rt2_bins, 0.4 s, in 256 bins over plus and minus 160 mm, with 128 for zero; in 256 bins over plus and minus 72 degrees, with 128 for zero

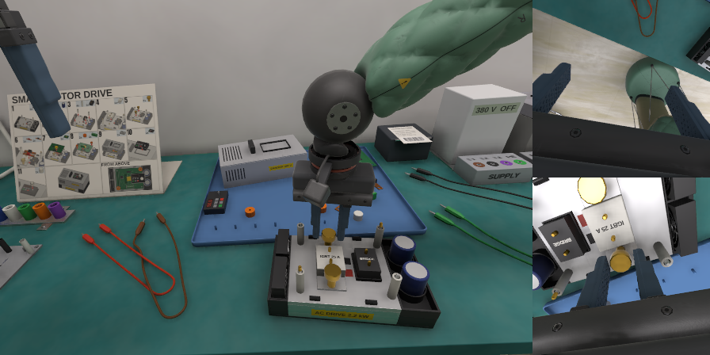R 585 95 937, 0 0 -100, 37 93 0, 29. L 533 445 1183, 0 0 -100, 0 -100 0, 110. Camera 278 228 1251, 84 -10 -53, -16 -98 -7

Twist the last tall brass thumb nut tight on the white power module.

0 128 128 128 128 128 209 189 128 128 128 128 128 128 0
